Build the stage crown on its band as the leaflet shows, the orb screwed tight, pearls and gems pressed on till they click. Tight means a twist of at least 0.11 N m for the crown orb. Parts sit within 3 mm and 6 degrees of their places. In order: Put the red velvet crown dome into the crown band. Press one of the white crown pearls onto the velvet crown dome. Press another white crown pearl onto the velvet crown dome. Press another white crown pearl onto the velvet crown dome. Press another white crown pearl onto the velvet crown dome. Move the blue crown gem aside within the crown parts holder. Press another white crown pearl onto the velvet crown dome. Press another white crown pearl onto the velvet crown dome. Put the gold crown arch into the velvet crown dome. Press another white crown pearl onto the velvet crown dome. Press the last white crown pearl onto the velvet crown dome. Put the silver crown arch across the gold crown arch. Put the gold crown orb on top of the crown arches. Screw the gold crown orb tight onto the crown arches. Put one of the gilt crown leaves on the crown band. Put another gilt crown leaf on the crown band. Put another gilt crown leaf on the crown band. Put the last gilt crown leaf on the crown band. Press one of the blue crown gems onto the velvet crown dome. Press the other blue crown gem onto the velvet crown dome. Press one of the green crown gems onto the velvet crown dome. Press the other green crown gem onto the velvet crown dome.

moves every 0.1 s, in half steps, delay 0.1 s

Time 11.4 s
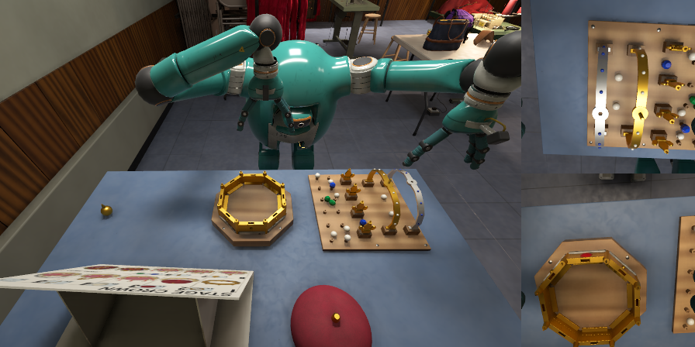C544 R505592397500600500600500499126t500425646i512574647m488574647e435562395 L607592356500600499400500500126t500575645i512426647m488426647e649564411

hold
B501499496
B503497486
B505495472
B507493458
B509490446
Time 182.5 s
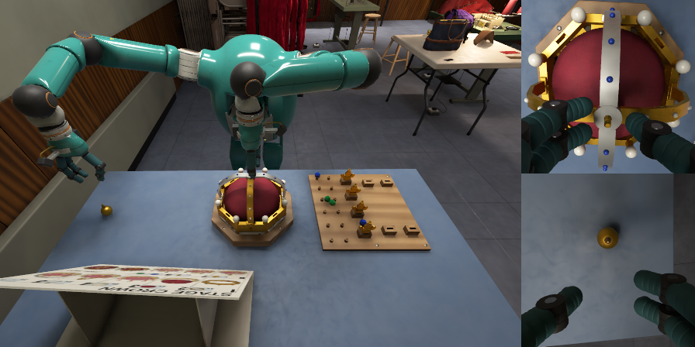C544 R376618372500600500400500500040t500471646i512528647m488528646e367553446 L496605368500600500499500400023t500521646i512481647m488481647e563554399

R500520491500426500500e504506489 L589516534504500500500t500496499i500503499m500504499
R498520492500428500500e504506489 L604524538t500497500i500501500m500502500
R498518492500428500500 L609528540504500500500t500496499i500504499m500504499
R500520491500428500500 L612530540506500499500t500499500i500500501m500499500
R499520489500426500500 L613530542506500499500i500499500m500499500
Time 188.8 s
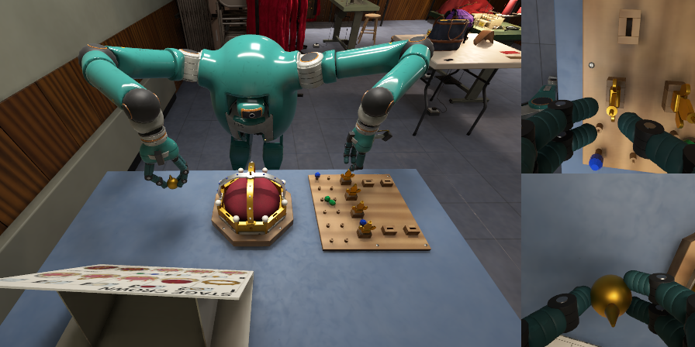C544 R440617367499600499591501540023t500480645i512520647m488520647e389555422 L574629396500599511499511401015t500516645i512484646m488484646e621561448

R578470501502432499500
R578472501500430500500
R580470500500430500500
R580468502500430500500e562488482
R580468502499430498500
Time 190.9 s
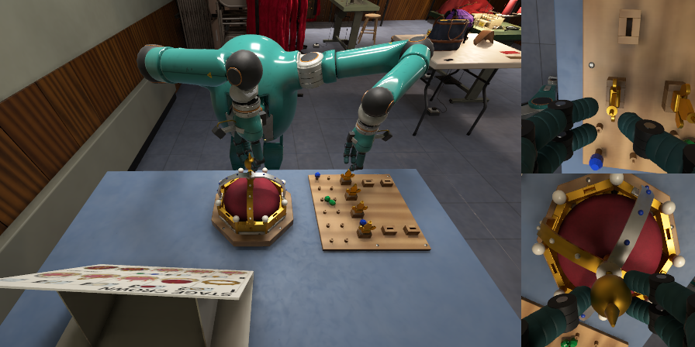C544 R495601367501600500449501586023t500480645i512520647m488520647e434554410 L574629396500599511499511401015t500516645i512484646m488484646e621561448

R499510498
R500510500
R500508500
R499508498
R500508500
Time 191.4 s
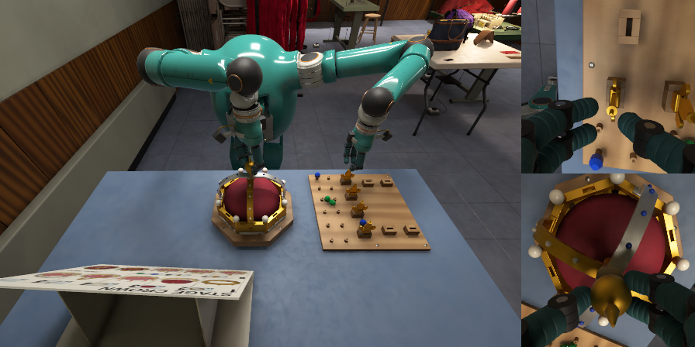C544 R494604367501600500449501586023t500480645i512520647m488520647e433555410 L574629396500599511499511401015t500516645i512484646m488484646e621561448

R500508500
R500506500
R500506500
R500508500
R500500500
hold
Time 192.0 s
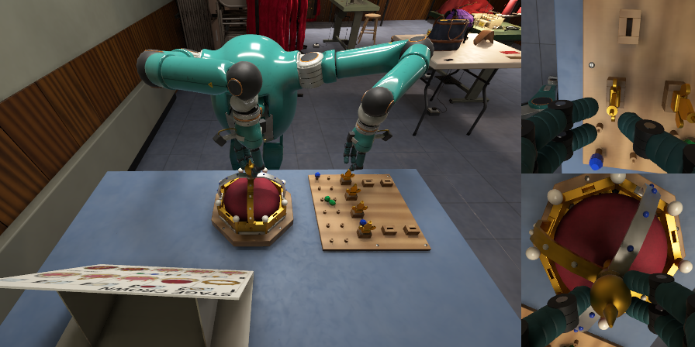C544 R494605367501600500449501586023t500480645i512520647m488520647e433556409 L574629396500599511499511401015t500516645i512484646m488484646e621561448

hold
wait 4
R500500500500520500500t500511496i500490496
R500502500500548500500
R500502500500568500500m500491497
R498502501500580500500t500511497i500491497
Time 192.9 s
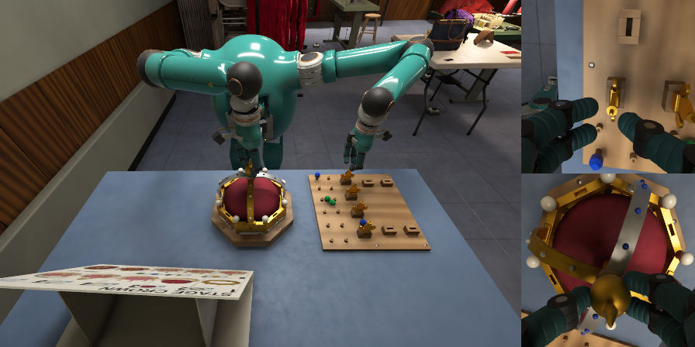C544 R494606367501600500464501593023t500480645i512519646m488520646e433556409 L574629396500599511499511401015t500516645i512484646m488484646e621561448

R497502499500586500500t500510497
R497502499500588500500i500492497m500492497
R498502501500588500500
R500502500502588499500
R500502500502588499500
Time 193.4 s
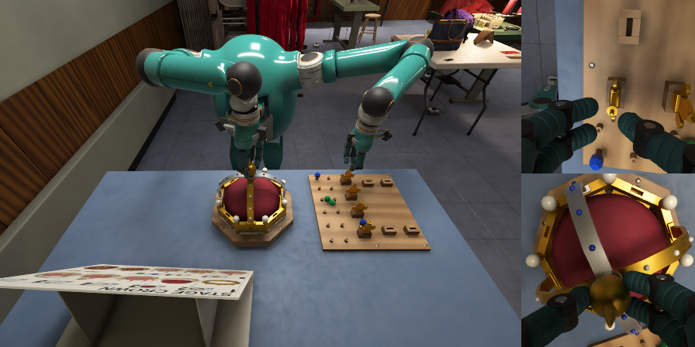C544 R494606367501600499542500591023t500479646i512519646m488519646e432555409 L574629396500599511499511401015t500516645i512484646m488484646e621561448

R498502501500588500500
R498502501500588500500
R498502501500588500500
R500502500500588500500
R501502502499588498500
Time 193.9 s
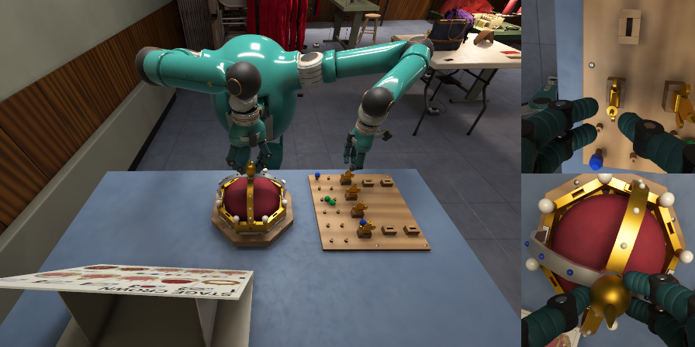C544 R494606367501600499595500531023t500479646i512519646m488520646e432554410 L574629396500599511499511401015t500516645i512484646m488484646e621561448

R501502502499588498500
R498502501502588499500
R501502502502588499500
R501502502500588500500
R501502502500586500500
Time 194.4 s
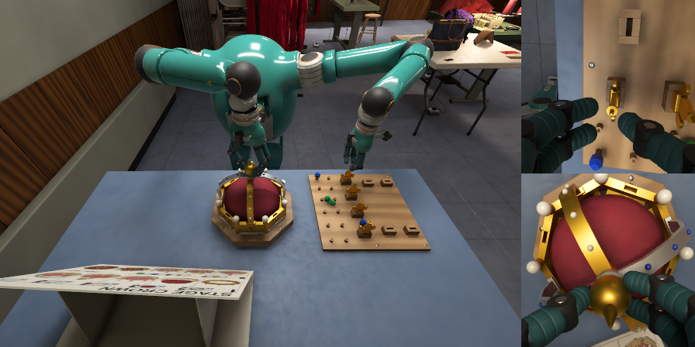C544 R494606368501600499587499451023t500479646i512519646m488520646e432553410 L574629396500599511499511401015t500516645i512484646m488484646e621561448

R503502501501586497500
R503502501501588497500
R501502502500588500500
R501502502500588500500
R503502501500588500500
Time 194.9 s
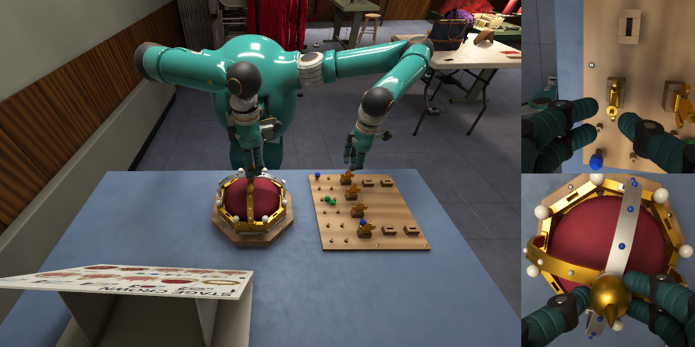C544 R494606368501600499523499403023t500479645i512520646m488520646e432552411 L574629396500599511499511401015t500516645i512484646m488484646e621561448

R502502499500588500500
R502502499500588500500
R502502499500588500500
R502502499499588498500
R502502499499588498500
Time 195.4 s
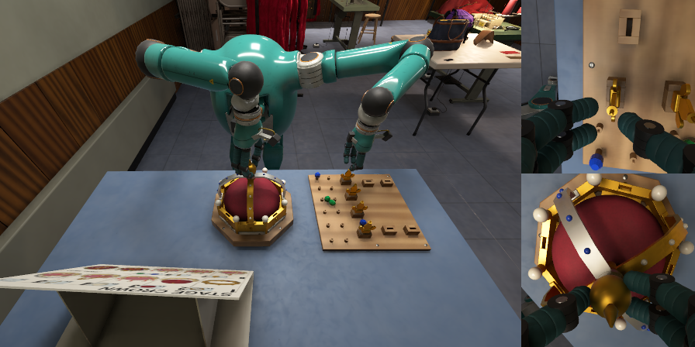C544 R494606368500600499444500417023t500480645i512520646m488520646e433551411 L574629396500599511499511401015t500516645i512484646m488484646e621561448

R500502500500588500500
R502502499502588499500
R502502499502588499500
R500502500500580500500
R500502500500570500500
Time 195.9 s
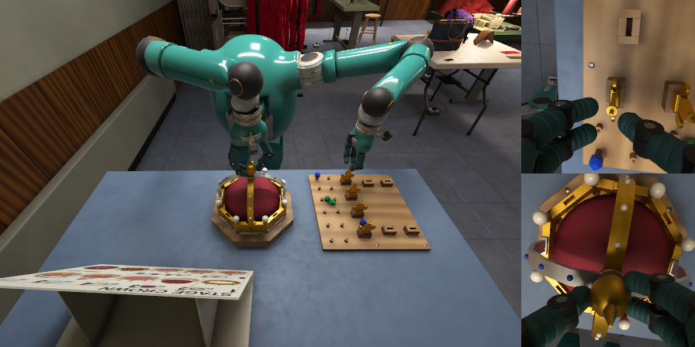C544 R495606368501600500401501485023t500480645i512520646m488520646e434549412 L574629396500599511499511401015t500516645i512484646m488484646e621561448

R502502499500548500500
hold
R500502500
R500502500500500500500
hold
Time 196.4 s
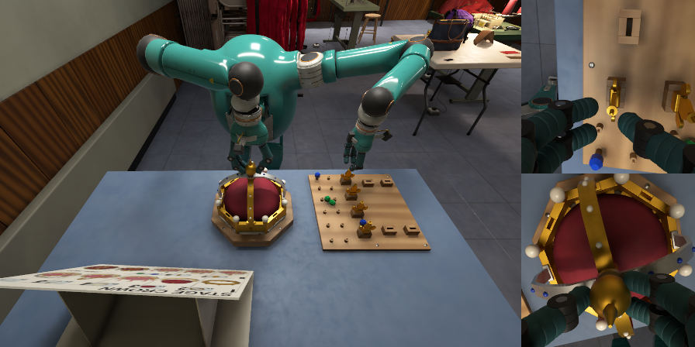C544 R495606367501600500402501521023t500479645i512520646m488520646e435548412 L574629396500599511499511401015t500516645i512484646m488484646e621561448

Ri500493498m500493498
Rt500504499i500497499m500497499
Rt500499500i500501500m500501500
Rt500498500i500502500m500502500
Rt500497500i500503500m500503500
Rt500497500i500503500m500503500
hold
Rm500501500
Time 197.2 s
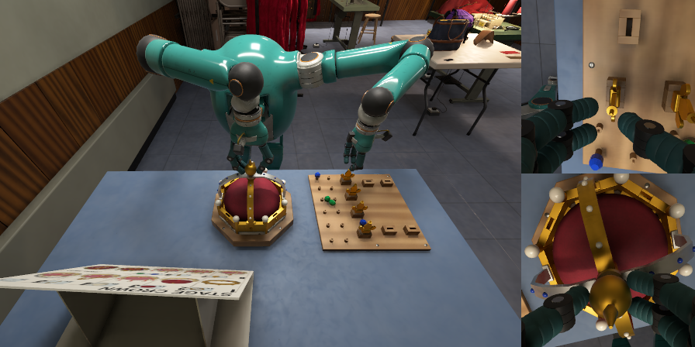C544 R495606367501600500402501521030t500476646i512523646m488523646e434549412 L574629396500599511499511401015t500516645i512484646m488484646e621561448

R500500500500498500500t500498500
R500500500500480500500e501496502
R500500500500454500500i500501500m500501500
R501498502500428500500
R499500503500408500500
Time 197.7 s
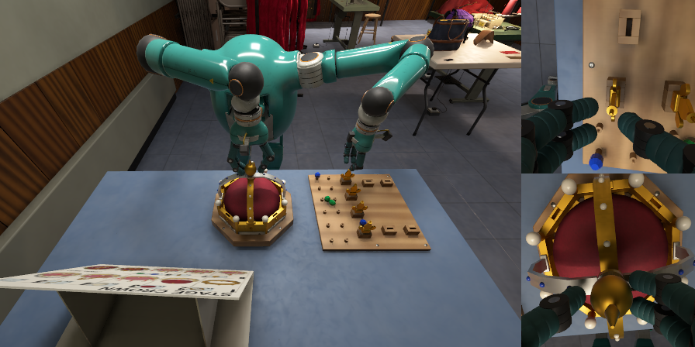C544 R495606368501600500400501498034t500474646i512524646m488524646e435548412 L574629396500599511499511401015t500516645i512484646m488484646e621561448

R498500501500398500500e496510495
R498500501500396500500
R498498501500394500500
R498500501500394500500
R498500501500394500500e498508496
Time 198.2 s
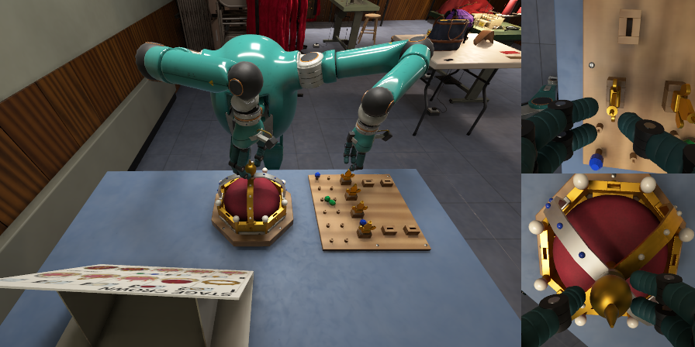C544 R494606368501600500445500416034t500474646i512525646m488525646e433552410 L574629396500599511499511401015t500516645i512484646m488484646e621561448

R498502501500396500500
R498500501500396500500
R497500499500394500500
R499500498500394500500e503506496
R499500498500394500500
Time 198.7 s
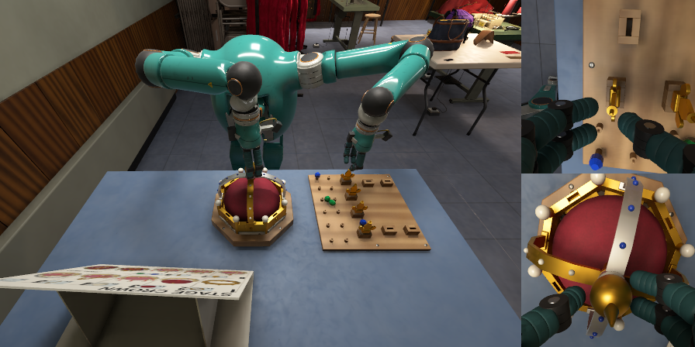C544 R494606368501600500540500408034t500474646i512525646m488525646e432556409 L574629396500599511499511401015t500516645i512484646m488484646e621561448

R499500498498394501500
R497502499499394503500
R500500500501394502500e502508499
R502500499500394500500
R501500497500394500500
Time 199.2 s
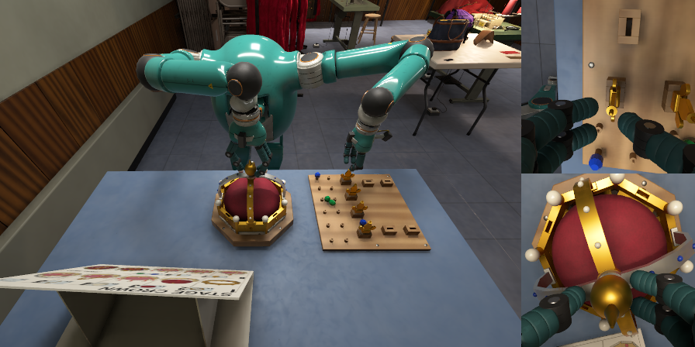C544 R494606368500600500599500484034t500474646i512525646m488525646e432558409 L574629396500599511499511401015t500516645i512484646m488484646e621561448

R499498498500394500500e502504499
R499500498500396500500
R502502499500396500500
R502504499501394502500
R502500499500394500500e504502498
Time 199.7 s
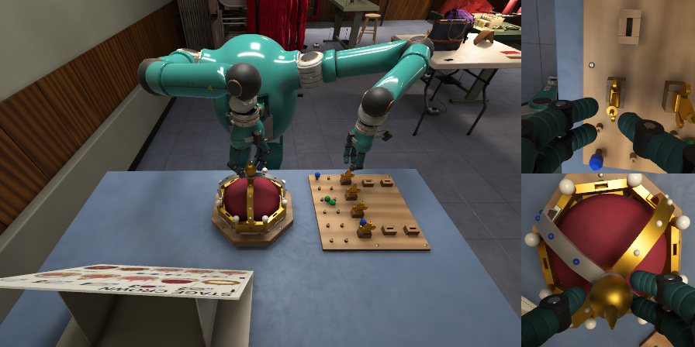C544 R494606367501600499568500574034t500474646i512525646m488525646e432561408 L574629396500599511499511401015t500516645i512484646m488484646e621561448

R502500499500394500500
R502498499498394501500
R503498501500394500500
R500502500500396500500e502500499
R500502500500408500500
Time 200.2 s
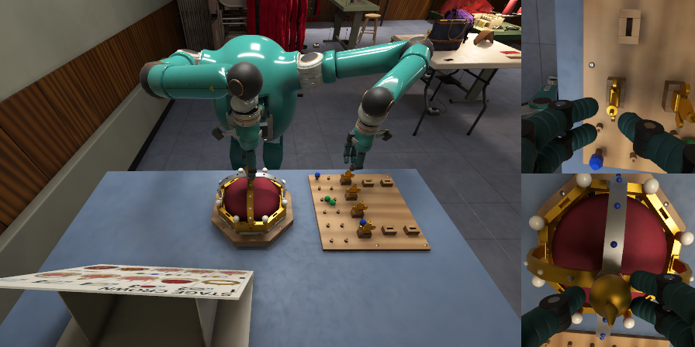C544 R494606367501600500475500597034t500474646i512525646m488525646e433563407 L574629396500599511499511401015t500516645i512484646m488484646e621561448

R503498501500424500500
R501504502500452500500
hold
R500500500500496500500
hold
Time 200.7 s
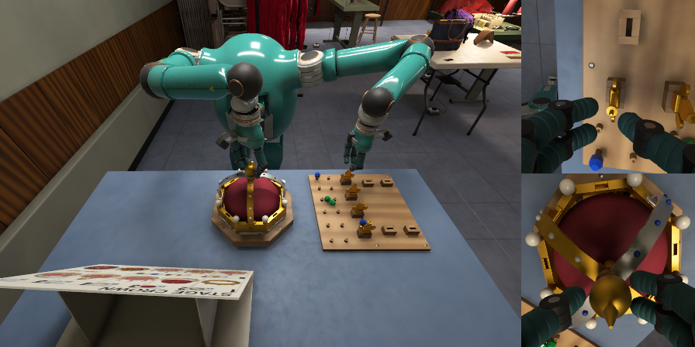C544 R494606367501600499434501575034t500474646i512525646m488525646e433563407 L574629396500599511499511401015t500516645i512484646m488484646e621560447

hold
Rt500502500i500499501m500499501
Rt500506500i500496501m500496501
Ri500496500m500496500
Rt500506500i500494500m500494500
Rt500501500i500494500m500494500
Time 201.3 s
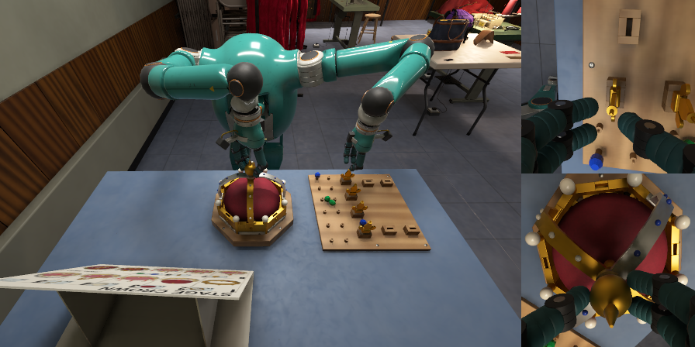C544 R494606367501600500433501575026t500478646i512522647m488521647e433563407 L574629396500599511499511401015t500516645i512484646m488484646e621560447

Rt500502499i500499499m500499499
R500502500t500506497i500496498m500496498
R499504498t500512496i500494497m500494497
R500504500t500513496i500492498m500492498
R500504500i500492498m500492498
hold
Rt500510497
hold
R500504500500520500500
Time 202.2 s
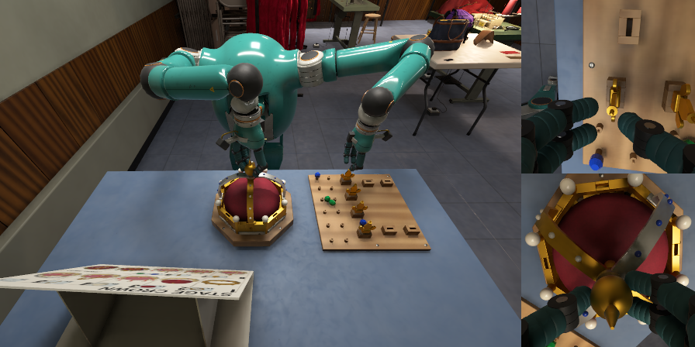C544 R495606367501600499433501575024t500480645i512521646m488521646e433563407 L574629396500599511499511401015t500516645i512484646m488484646e621560447

R498504501500546500500
R497502499500566500500
R497502499500580500500
R498504501502588499500
R498504501502588499500
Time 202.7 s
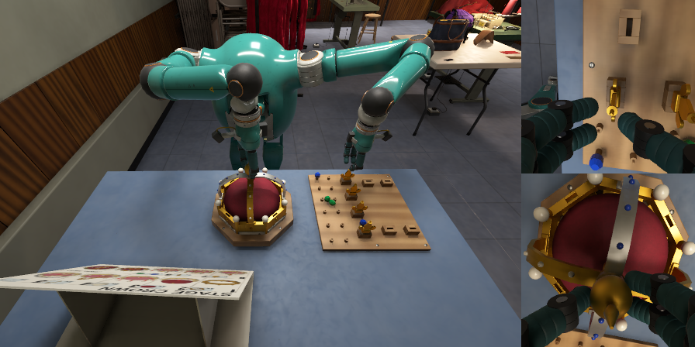C544 R494606367501600499481501598024t500480645i512521646m488520646e433563407 L574629396500599511499511401015t500516645i512484646m488484646e621560447

R498502501500588500500
R498502501500588500500
R498502501502590499500
R498502501502590499500
R499502503500588500500
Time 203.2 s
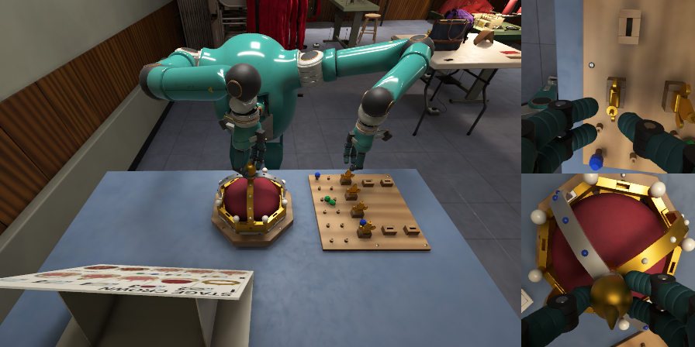C544 R494606367501600499559500580024t500480645i512521646m488520646e432564407 L574629396500599511499511401015t500516645i512484646m488484646e621560447

R499502503500588500500
R499502503502588499500
R499502503502588499500
R501502502500588500500
R501502502500590500500
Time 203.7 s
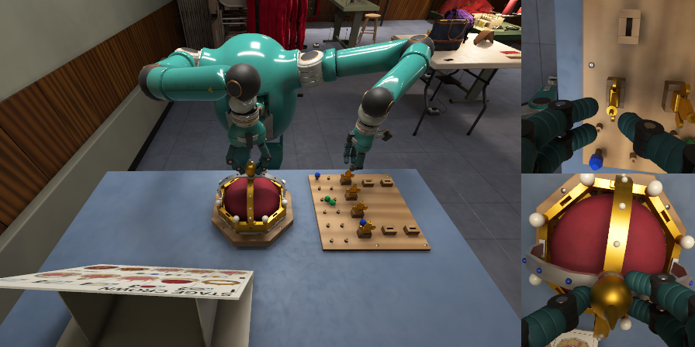C544 R494606367501600499599499512024t500480645i512521646m488520646e432564407 L574629396500599511499511401015t500516645i512484646m488484646e621560447

R501502502500590500500
R501504502502588499500
R501504502502588499500
R501502502500588500500
R501502502500588500500
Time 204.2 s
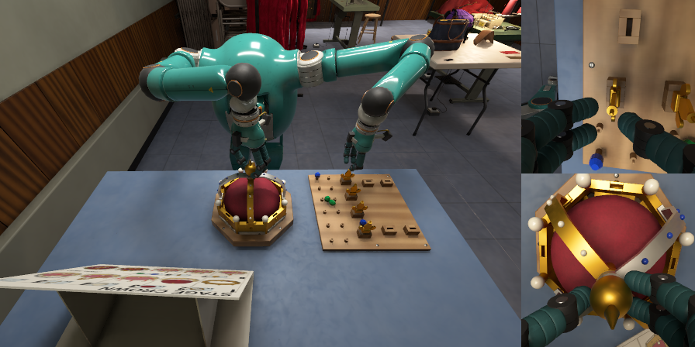C544 R494606368501600500575499434024t500480645i512521646m488520646e432564407 L574629396500599511499511401015t500516645i512484646m488484646e621560447

R501504502500588500500
R502502499500588500500
R502502499500588500500
R502504499500588500500
R502504499500588500500
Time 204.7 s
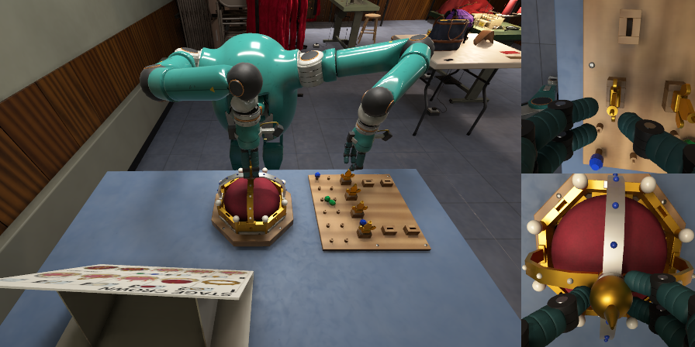C544 R494606368500600499503499400024t500480645i512521646m488520647e432565407 L574629396500599511499511401015t500516645i512484646m488484646e621560447

R502504499499588498500
R502504499499586498500
R501502497502588499500
R501502497502588499500
R502504499500588500500
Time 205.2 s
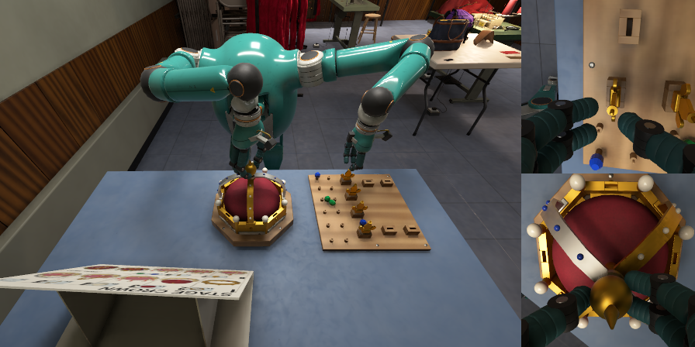C544 R495606368501600500428500430024t500480645i512521646m488520647e433565407 L574629396500599511499511401015t500516645i512484646m488484646e621560447

R499504498500588500500
R499502498500586500500
R499502498500582500500
R499504498500572500500
R499504498500552500500
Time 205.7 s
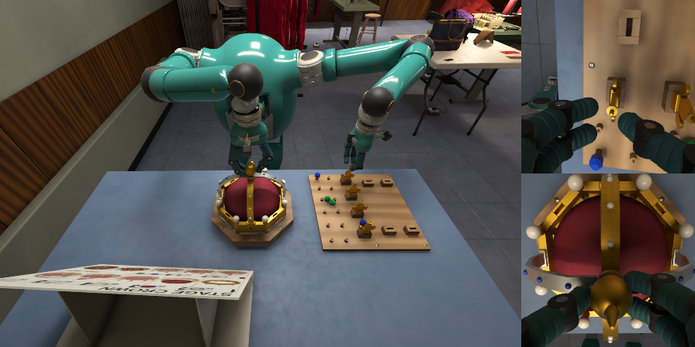C544 R495607367501600499400501502024t500480645i512521646m488520647e433565407 L574629396500599511499511401015t500516645i512484646m488484646e621560447

R500504500500524500500
hold
hold
R500500500500500500500
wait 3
Rt500509497i500493498m500493498
Rt500504499i500497499m500497499
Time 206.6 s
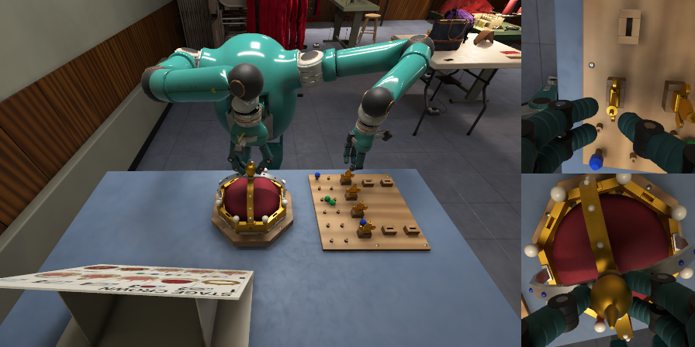C544 R495606367501600499402501519025t500479646i512521647m488521647e433565407 L574629396500599511499511401015t500516645i512484646m488484646e621560447

Rt500499500i500501500m500501500
Rt500498500i500502500m500502500
Rt500497500i500503500m500503500
Rt500497500i500503500m500503500
Ri500503500m500503500
Rt500498500i500501500
R500500500500498500500t500498500m500501500
R500500500500478500500
R500502500501452502500
R498502501501424502500
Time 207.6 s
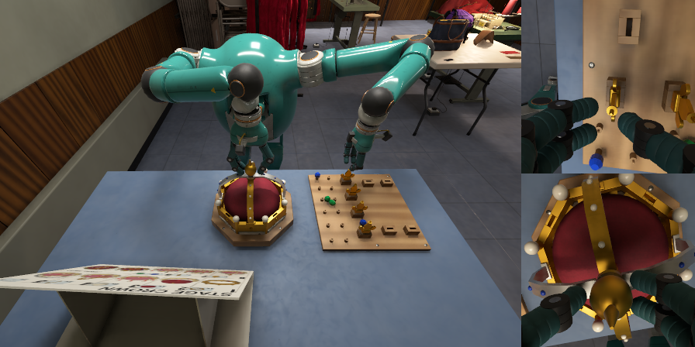C544 R495607367501600499401501512034t500474646i512525647m488525647e433566407 L574629396500599511499511401015t500516645i512484646m488484646e621560447

R499500503501404502500
R499498503500396500500
R501496502500394500500e498496501
R498498501501394502500
R498498501499394503500
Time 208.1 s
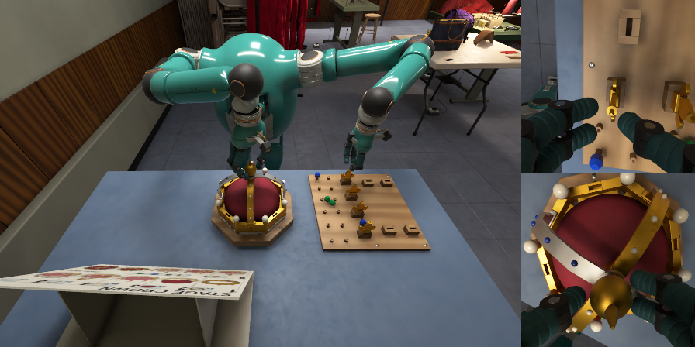C544 R495607368500600499426500432034t500474646i512525647m488525647e433566407 L574629396500599511499511401015t500516645i512484646m488484646e621560447

R498500501500392500500
R497500499500392500500
R497502499501394502500e500496500
R498500501499394503500
R500500500498394501500
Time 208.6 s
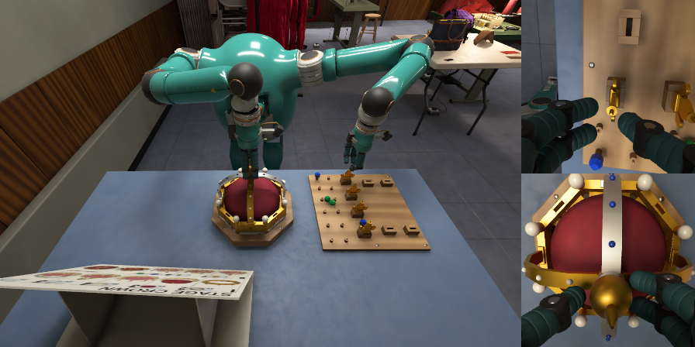C544 R494606368500600499517499402034t500474646i512525647m488525647e433567407 L574629396500599511499511401015t500516645i512484646m488484646e621560447

R499502498501394502500
R497500499501392502500
R499500498501392502500
R499500498501394502500e498496501
R499500498500394500500
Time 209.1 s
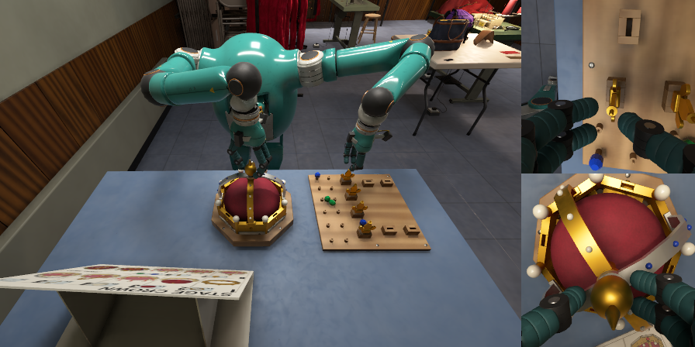C544 R494606368500600498593499462034t500474646i512525647m488525647e432568407 L574629396500599511499511401015t500516645i512484646m488484646e621560447

R499498498500392500500
R502500499499392503500
R502502499499394503500
R502500499500394500500e500498500
R501500497500394500500
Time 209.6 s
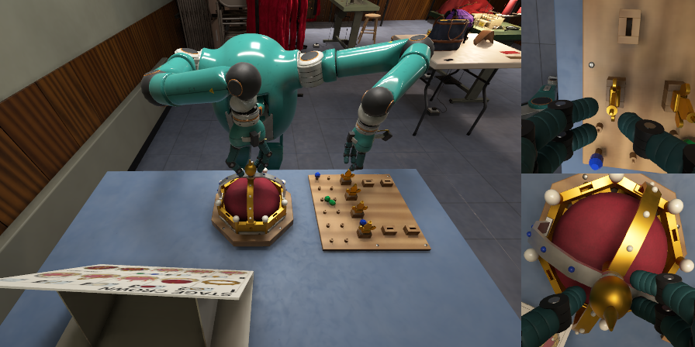C544 R494606367501600498582501558034t500474646i512525647m488525647e432568406 L574629396500599511499511401015t500516645i512484646m488484646e621560448

R501500497499392503500
R502502499499392503500
R502500499500394500500
R502500499501394502500e504496500
R503498501501394502500
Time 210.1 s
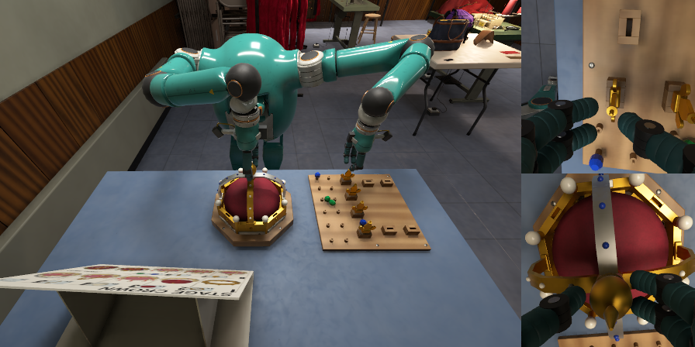C544 R494606367502600499495501600034t500474646i512525647m488525647e433569406 L574629396500599511499511401015t500516645i512484646m488484646e621560447

R503498501500408500500
R501500502500426500500
R500502500498456501500
R500500500498484501500
hold
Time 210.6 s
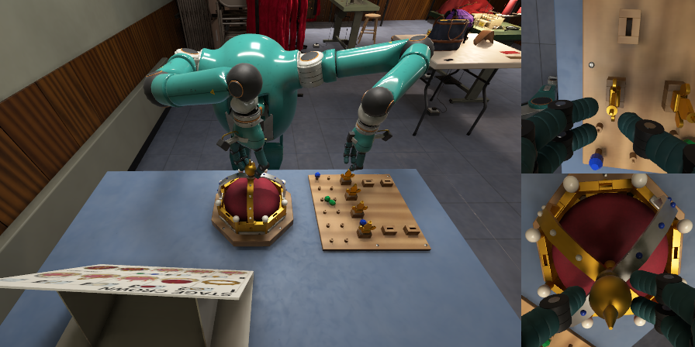C544 R494606367501600499428501570034t500474646i512525647m488525647e434568406 L574629396500599511499511401015t500516645i512484646m488484646e621561448

hold
Rt500503500i500497500m500497500
Rt500505500i500495500m500495500
Rt500505500i500495500m500495500
Rt500505500i500495500m500495500
Rt500501500i500498500m500499500
R500502500t500504498i500497499m500497499
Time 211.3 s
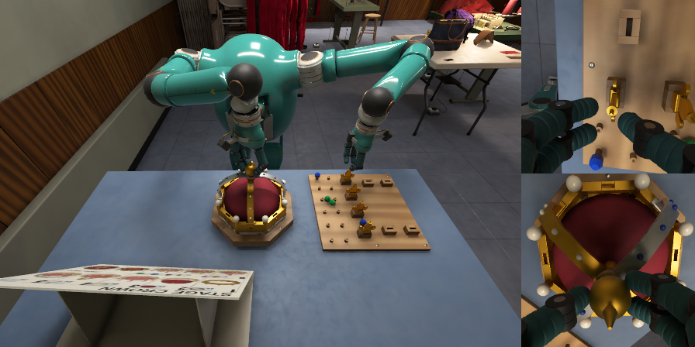C544 R494606367501600499428501569026t500478646i512521647m488521647e433568406 L574629396500599511499511401015t500516645i512484646m488484646e621561448

Rt500508497i500494498m500494498
R500504500t500512496i500492497m500491497
R500504500
R500504500i500492498
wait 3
R500504500502520499500
R500502500502548499500
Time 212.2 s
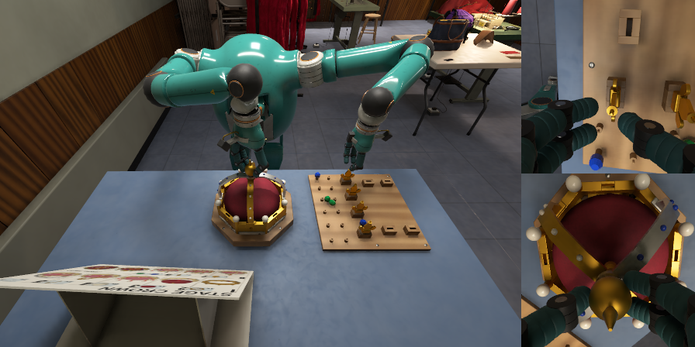C544 R494607367501600499429502570024t500479645i512520646m488520646e433569406 L574629396500599511499511401015t500516645i512484646m488484646e621561448

R500502500500570500500
R500504500500582500500
R500504500502588499500
R500502500502590499500
R498502501500590500500
